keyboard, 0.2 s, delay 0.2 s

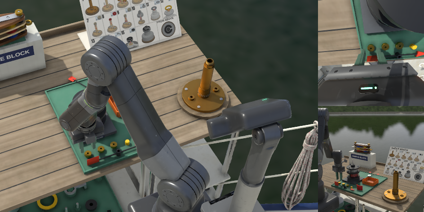R -154 1521 1105, 0 100 1, 89 0 45, 33. Base. Camera 1580, 5 76 65, 100 -6 0

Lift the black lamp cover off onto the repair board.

> r46 w20 z18
